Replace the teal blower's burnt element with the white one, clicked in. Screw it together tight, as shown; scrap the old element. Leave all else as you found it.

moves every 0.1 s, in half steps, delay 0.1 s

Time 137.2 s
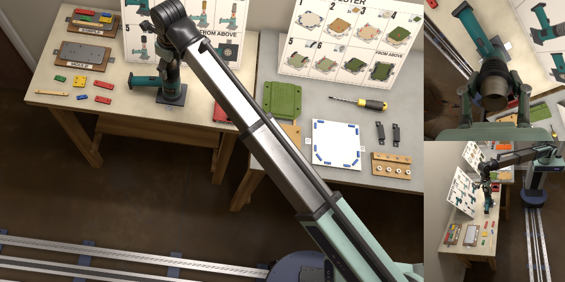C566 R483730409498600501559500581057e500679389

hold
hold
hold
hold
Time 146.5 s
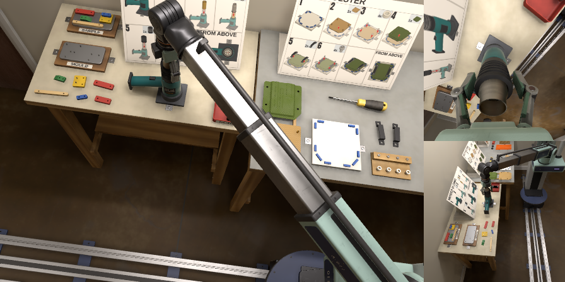C566 R483732408501600501521500402070e499680390

R500500502500664500500
R500500500500664500500
R500500500498664500500
R500500500498664500500
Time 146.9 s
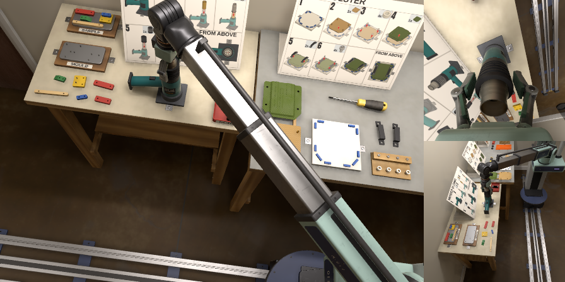C566 R483732409501600500445501416070e499680390

R500500500500664500500
R500500500500664500500
R500500500500664500500
R500500500500664500500
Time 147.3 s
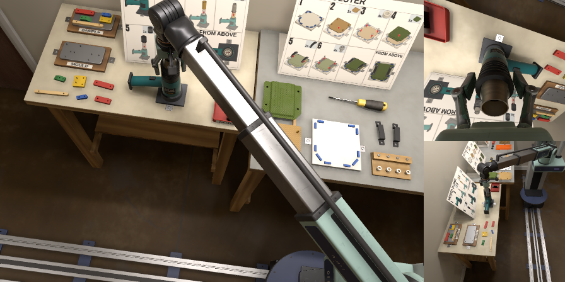C566 R483732409501600499400500491070e499680391

R500500500500664500500
R500500500500664500500
R500500500500664500500
R500500500500666500500
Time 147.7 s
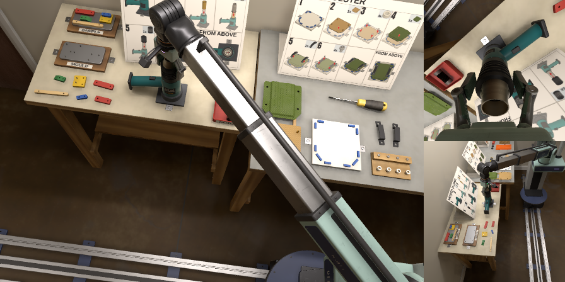C566 R483732408500600499431500572070e499680391

R500500500500666500500
R500500500500664500500
R500500500500656500500
R500500500500614500500
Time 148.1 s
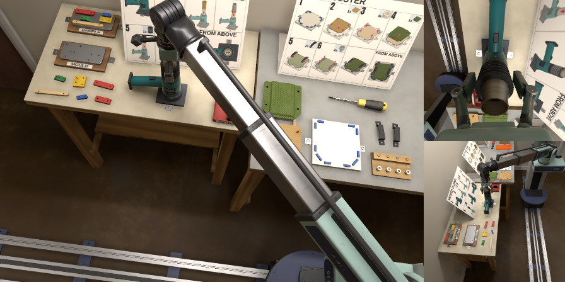C566 R483732409499600500514501599070e500680390

R500500500500566500500
hold
hold
hold
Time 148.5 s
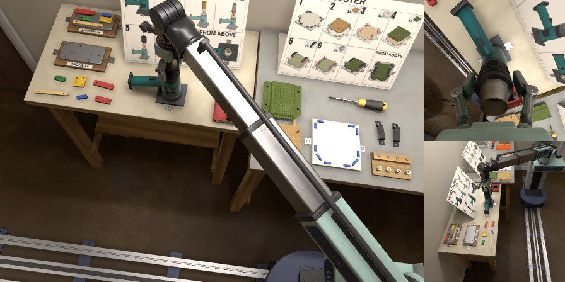C566 R483732409499600500559501581070e500680390

hold
R500500500500498500460
R500500500500490500460
R500500500500448500460
R500500500500402500460
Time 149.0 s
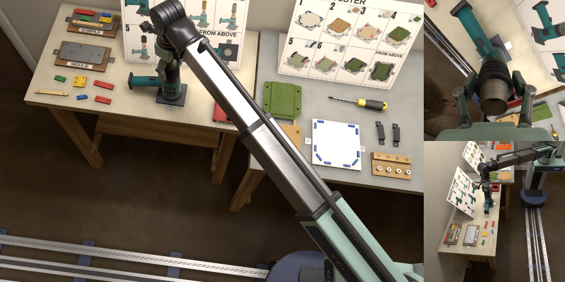C566 R483732409499600500559501581059e500680390

R500500500500362500490
R500500500500344500490
R500502500500338500490
R500502500500336500500
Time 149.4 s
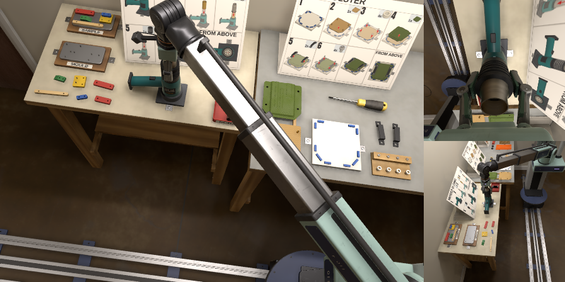C566 R483731409499600499490501600057e499680391

R500502498500336500500
R500502498500336500500
R500502498500336500500
R500502498500336500500
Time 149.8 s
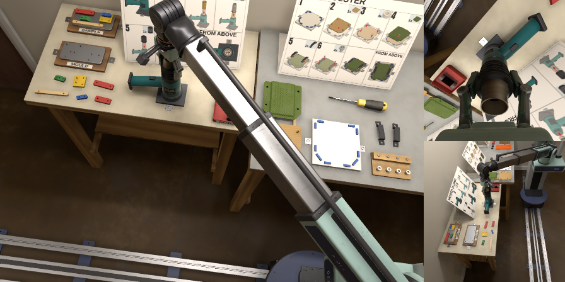C566 R483731409500600499423501564057e499680391

R500502498500336500500
R500502498500336500500
R500502498500334500500
R500502498500334500500
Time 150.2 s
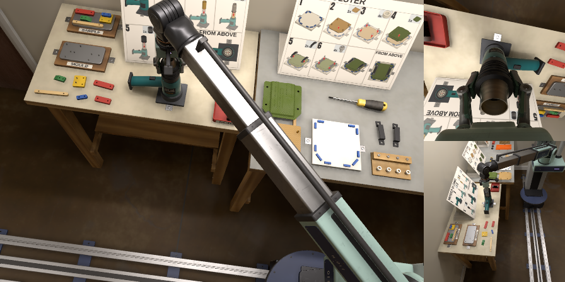C566 R483731409501600499405501469057e498680390

R502502498500334500500
R502502500500336500500
R502502500500336500500
R502502500500336500500
